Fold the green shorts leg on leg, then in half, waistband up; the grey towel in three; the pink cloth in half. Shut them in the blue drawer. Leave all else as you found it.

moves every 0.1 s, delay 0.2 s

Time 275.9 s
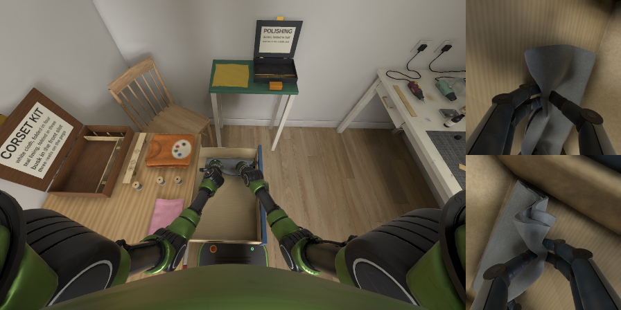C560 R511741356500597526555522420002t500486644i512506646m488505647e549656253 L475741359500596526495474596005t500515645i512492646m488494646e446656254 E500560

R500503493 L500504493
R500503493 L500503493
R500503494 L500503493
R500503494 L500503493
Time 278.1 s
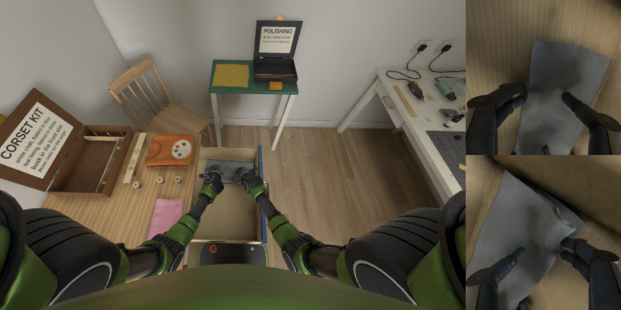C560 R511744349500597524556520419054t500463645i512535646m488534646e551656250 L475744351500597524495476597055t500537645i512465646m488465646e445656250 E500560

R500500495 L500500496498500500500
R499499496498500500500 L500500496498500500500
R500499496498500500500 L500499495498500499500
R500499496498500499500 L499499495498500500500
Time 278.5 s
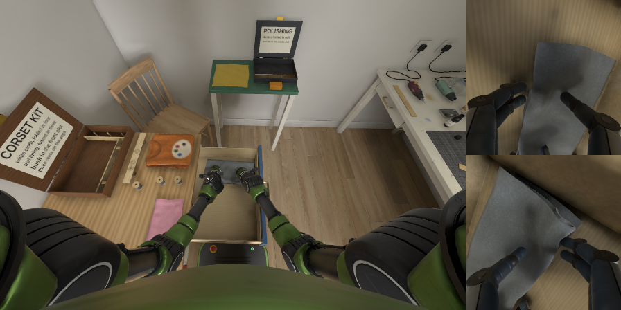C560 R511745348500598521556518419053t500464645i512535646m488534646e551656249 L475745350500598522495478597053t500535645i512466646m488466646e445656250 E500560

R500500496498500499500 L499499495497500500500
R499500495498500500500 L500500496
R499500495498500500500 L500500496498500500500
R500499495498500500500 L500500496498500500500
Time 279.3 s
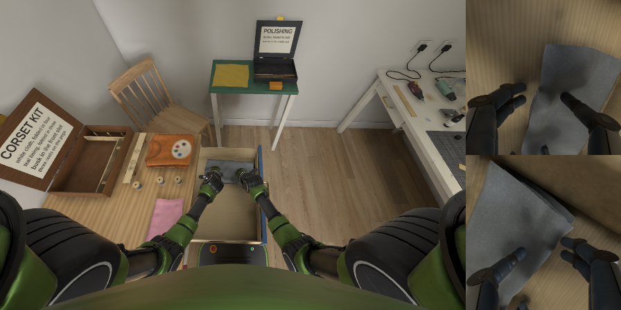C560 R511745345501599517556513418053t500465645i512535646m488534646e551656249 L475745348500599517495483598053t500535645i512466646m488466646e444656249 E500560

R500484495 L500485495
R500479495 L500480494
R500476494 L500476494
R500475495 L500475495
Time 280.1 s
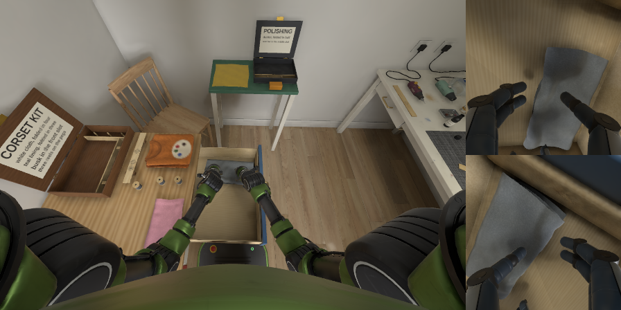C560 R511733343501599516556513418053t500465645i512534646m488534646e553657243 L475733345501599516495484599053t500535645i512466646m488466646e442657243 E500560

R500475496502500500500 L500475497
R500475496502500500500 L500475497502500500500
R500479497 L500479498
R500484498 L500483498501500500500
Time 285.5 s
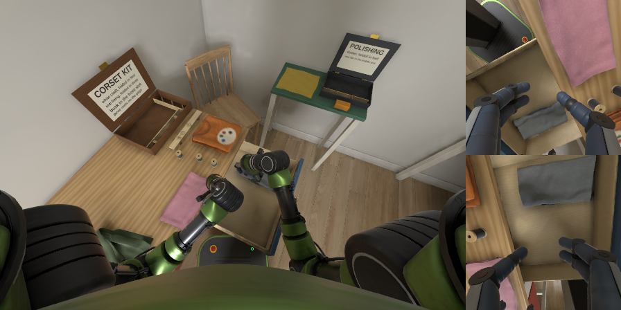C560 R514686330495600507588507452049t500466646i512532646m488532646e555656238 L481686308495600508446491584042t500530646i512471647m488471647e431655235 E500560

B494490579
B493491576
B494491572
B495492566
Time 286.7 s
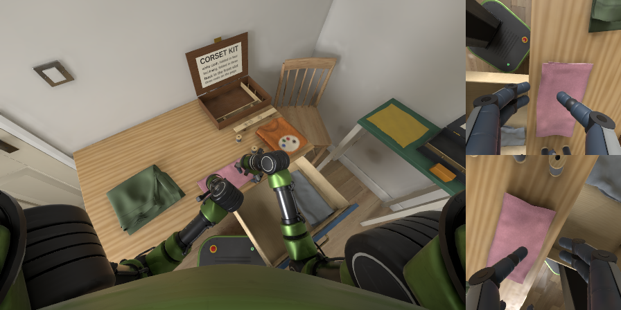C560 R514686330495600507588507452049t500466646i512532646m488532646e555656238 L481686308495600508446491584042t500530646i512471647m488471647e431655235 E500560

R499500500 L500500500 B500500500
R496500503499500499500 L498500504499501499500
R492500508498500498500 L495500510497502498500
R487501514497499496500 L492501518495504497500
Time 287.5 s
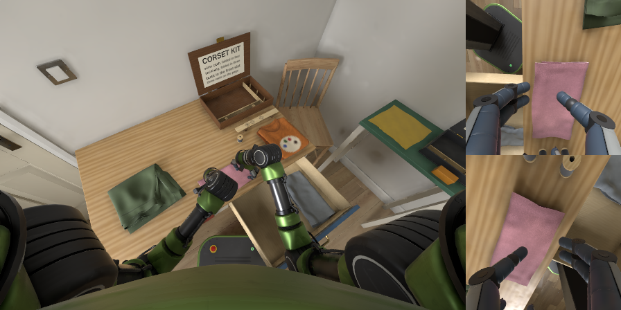C560 R510687335500600503588502453049t500466646i512532646m488532646e552657245 L479687315498600502450498587042t500530646i512471647m488471647e434656235 E500560

R481512522496499495500 L487512527495506497500
R482515521496499496500 L487514526496505497500
R483517521497499497500 L488516525496504498500
R485519520 L488519523497503498500
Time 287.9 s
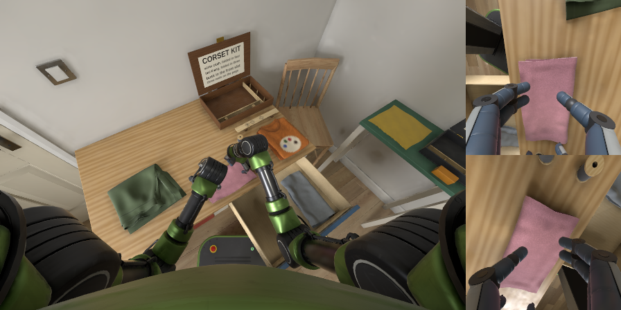C560 R503690343506600498589494454049t500466646i512532646m488532646e548656257 L474690324502600494456506590042t500530646i512471647m488471647e439656239 E500560

R486521519499500499500 L488521521498502499500
R488523517500500499500 L489523518
R489524514 L491525515
R492523510 L493523511
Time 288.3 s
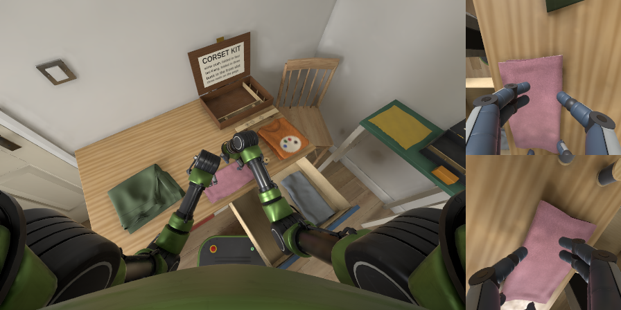C560 R498696349508600495589490455049t500466646i512532646m488532646e544654265 L471696331504599490459511591042t500530646i512471647m488471647e442657243 E500560

R495518507 L495518507
R498511503 L497511503
hold
hold
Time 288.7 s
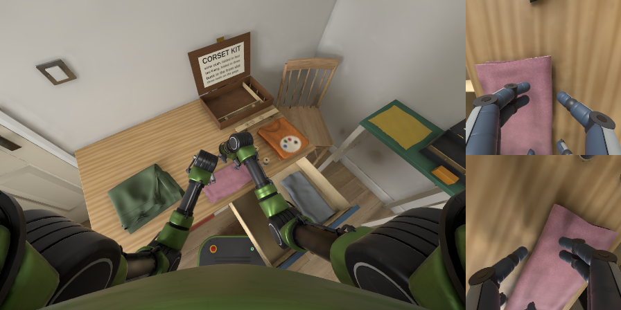C560 R495705353509599495589490455049t500466646i512532646m488532646e542652269 L468705336504599490460511591042t500530646i512471647m488471647e443657245 E500560

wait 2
R500500499 L501500499
R501502499 L501501499
R501503499 L501503499
R501504499 L500503499
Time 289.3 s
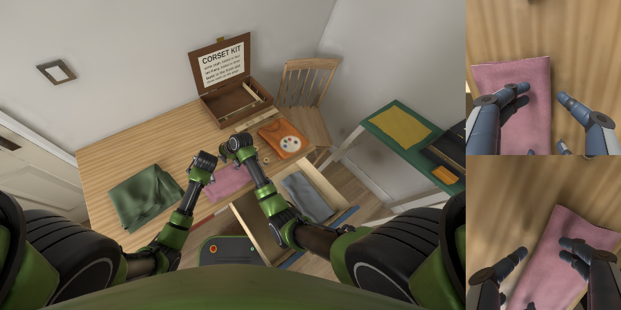C560 R495705354509600496589490455049t500466646i512532646m488532646e541652269 L468705336504599490460511591042t500530646i512471647m488471647e443657245 E500560

R500503499 L500503499
R500504499 L500503499
R501503499 L500503498
R501504499 L500504498
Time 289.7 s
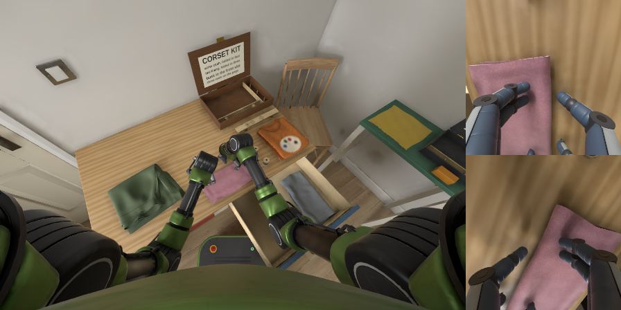C560 R495707354509600496589490455049t500466646i512532646m488532646e542652269 L468707336504599490460511591042t500530646i512471647m488471647e443657245 E500560

R501504499 L501504498
L501504499
R501503499 Li500499500
R501502499i500500501 L500503499
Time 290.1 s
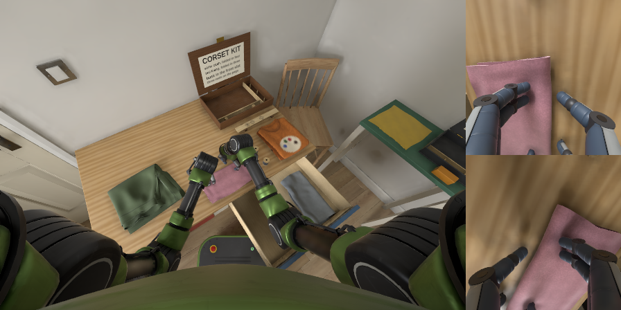C560 R495708354509600496589490455048t500467645i512532646m488532646e542652269 L468708336504599490460510591041t500530646i512471647m488471647e443657245 E500560

Lt500501500
hold
R501503499
Lm500501500
Rm500499501 Lt500502501
Ri500499500
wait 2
R502502498t500505500i500494499m500494499 L501502498t500496500i500505500m500505500
R503502498499500499500 L501502497499500499500
R504502497 L502502496498500499500t500495500m500505500
R504502497499500498500t500505500i500495500m500495500 L502502495497500499500t500495500i500505500m500505500
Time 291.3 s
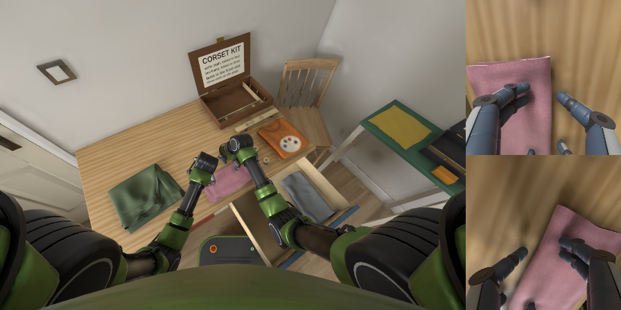C560 R495707354508600496589491455047t500467645i512531647m488532647e542652270 L468708337504599491459510591041t500529645i512472647m488471647e443657245 E500560

R505502497499500498500t500505500m500496500 L502502495497500499500t500495500i500505500m500505500
R505502497499500497500t500505500i500496500m500496500 L502502495497500499500t500496500i500505500m500505500
R505502497t500505500i500496500m500496500 L502502495497500499500t500496500i500505500m500505500
R504502497499500497500t500504500i500496500m500496500 L502502495497500499500t500496500i500505500m500505500
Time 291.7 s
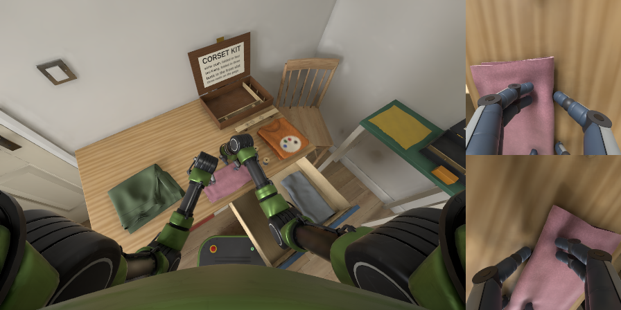C560 R496707353510599495589489455036t500473645i512525646m488525646e542652269 L469708335505599489460513591030t500524645i512477646m488477647e443657245 E500560

R504502497498500497500t500504500i500496500m500496500 L501502495496500498500t500496500i500505500m500505500
R505502497498500497500t500504500i500496500m500496500 L501502495496500498500t500496500i500505500m500505500
R505502497498500496500t500504500i500496500m500496500 L501502496495500498500t500496500i500505500m500505500
R505502497498500496500t500504501i500496501m500496501 L502502496495500498500i500505500m500505500
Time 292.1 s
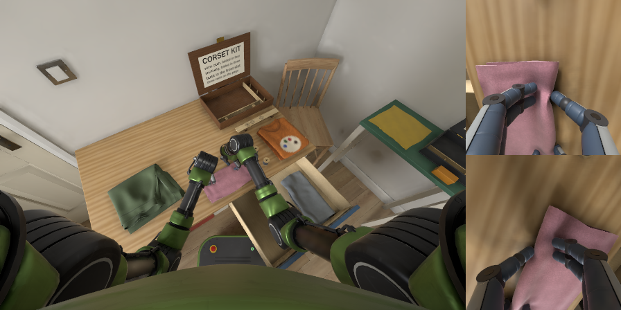C560 R497708353512599494588486455026t500477645i512521646m488521646e542652270 L469708334507599486460516590020t500520645i512483646m488482647e443657246 E500560

R504502497497500495500t500504501i500497501m500497501 L502502495495500498500t500496501i500505500m500505500
R504503497497500494500t500504500i500496500m500496500 L502501495i500505500m500506500
R505503497497500495500t500505500i500495500m500495500 Lt500496501i500505500m500506500
R505502496t500506500i500495500m500495500 L501502496t500495500i500505500m500506500
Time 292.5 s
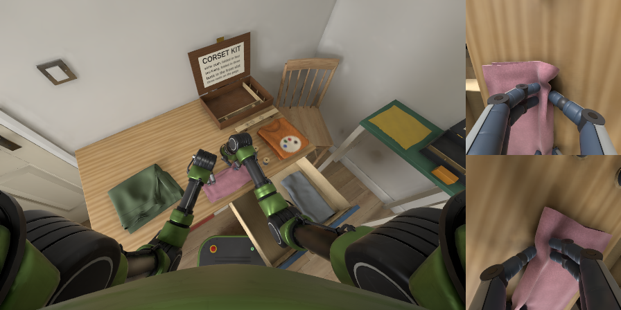C560 R498707352516598492588482455018t500481646i512516647m488516647e541652271 L470708333509598481460521589012t500516645i512487647m488487647e444657247 E500560

R505502496499500498500i500495500m500495500 Lt500494500i500506500m500507499
Rt500505500i500495500m500495500 Lt500498500i500506500m500508499
Rt500506500i500495500m500495500 Lt500499499i500507499m500508498
Rt500504500i500495500m500495500 Li500508499m500503499
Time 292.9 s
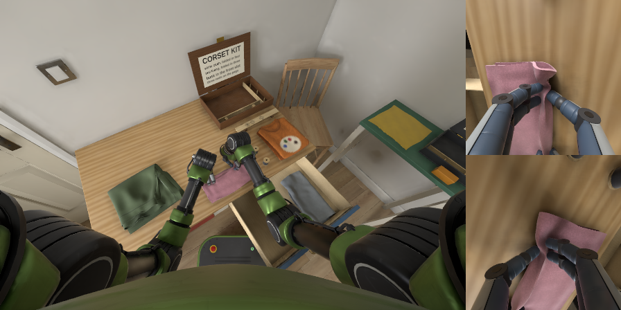C560 R500707352520597490587478456008t500486646i512511647m488511647e540652271 L470707332510597479460523589006t500513646i512491647m488490648e444657247 E500560

Rt500501499i500494499m500494499 Lt500491497i500507497m500508497
R502503499i500493499m500493499 Lt500481492i500513493m500514493
Ri500493499m500493499 Lt500473487i500520489m500521489
R501503499i500493499m500498499 Lt500473485i500521488m500523488
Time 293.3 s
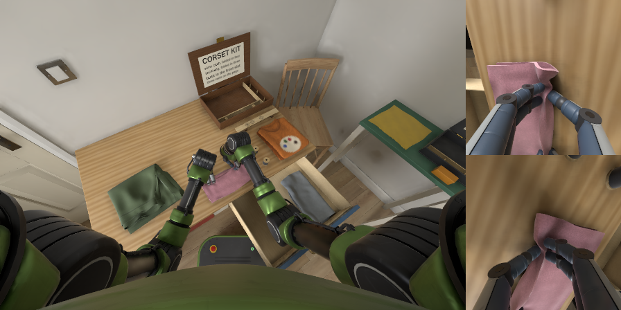C560 R500707352520597490587477456005t500487647i512509648m488509648e540652272 L470707332510597479460523589005t500515646i512494648m488492648e443657247 E500560

Rt500508497i500494497m500494497
Rt500518492i500487493m500487493 Lm500522488
Rt500526487i500481489m500480490
Rt500526486i500480489m500479489
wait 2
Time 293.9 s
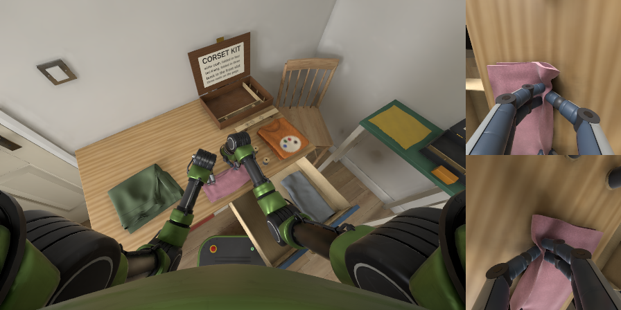C560 R500707352521597490587477456000t500488645i512505647m488506646e540652272 L470707332510597479460523589000t500511645i512495647m488493647e443657247 E500560

R502498498 L501498498
R502493497 L502493496
R503486495 L503486494
R504480494 L504479492
R504475493 L504474492m500521489
R504473494 L503473493
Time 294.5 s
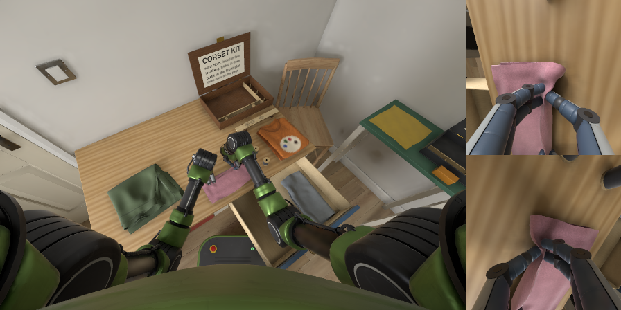C560 R501705350521597489587477456000t500488645i512505647m488505646e541652270 L471705331510597479460523589000t500511645i512495647m488494647e443657246 E500560

R503472495 L503473495
R503472496 L502473496
R503472496 L501472498
R503473496500501500500 L500472499500501500500
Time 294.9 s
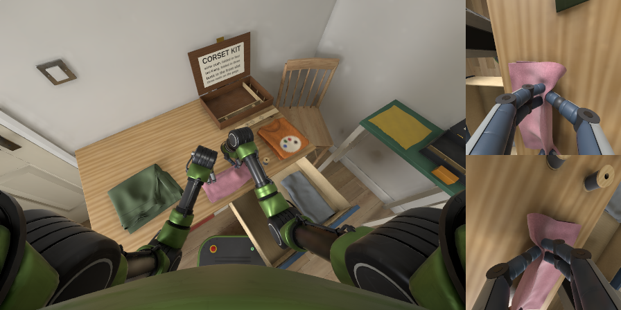C560 R502696349521597490587477456000t500488645i512505647m488505646e541652269 L472696329510597479460523589000t500511645i512495647m488493647e443657246 E500560

R503473497501502501500 L500472500501502501500
R503473498502503501500 L500473501502502501500
R503472498502504502500 L500473503503503501500
R503472498502504502500 L500473504504504501500
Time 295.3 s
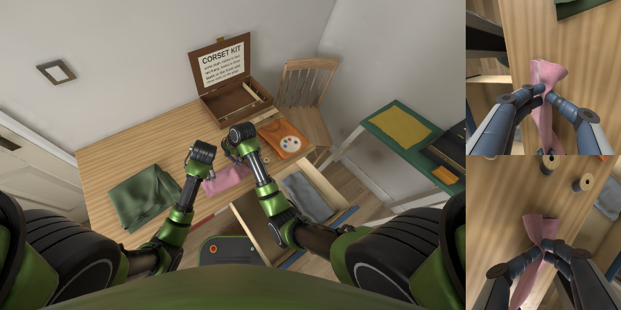C560 R502687348520598490586478455000t500488645i512505647m488505646e541652269 L472686329509598480461522590000t500511645i512495647m488493647e444656248 E500560

R504473498503505502500m500481490 L499473505504505501500
R504473497504506503500 L499473506505506501500
R505474496505507503500 L499474507506507501500
R506475495505509504500 L500475509507508502500
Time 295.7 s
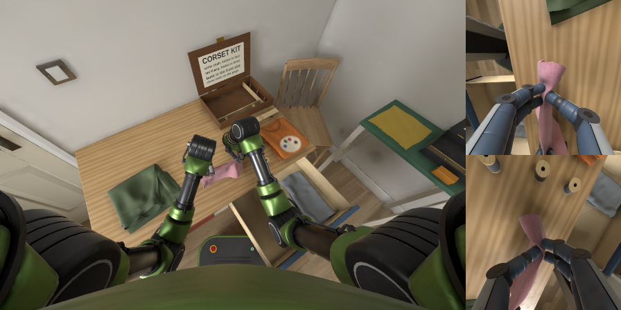C560 R503677347517598492584482450000t500488645i512505646m488505646e541652270 L472677331507598484465518592000t500511645i512495647m488494647e445656251 E500560

R507478495505509504500 L500477510507509502500
R507481494506510505500 L500480511507509502500
R506485494506510505500 L500485511508509502500
R505488494506510505500 L500488511508509502500
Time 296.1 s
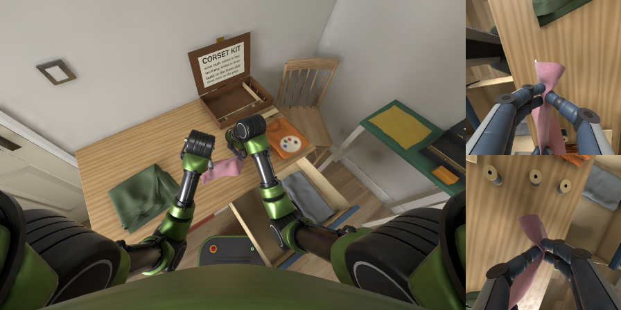C560 R505669346512599497580489441000t500488645i512505646m488505646e542653268 L471669334504600491474510596000t500511645i512495647m488494647e446656253 E500560

R505491494506510505500 L500491510508509502500
R504492494506509505500 L501492510508509501500
R504494494506509504500 L501494511508509501500
R504495494506509504500 L501496511508509502500
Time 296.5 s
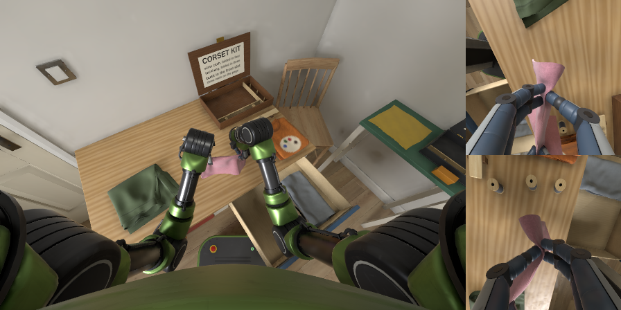C560 R507665345505600503572498431000t500488645i512505646m488505646e545654264 L471665339501600499485501599000t500511645i512495647m488494647e447656254 E500560

R503497495505508504500 L501497509507507502500i500519490
R502498496504507503500 L501498506506506501500
R501499497 L501499503
hold
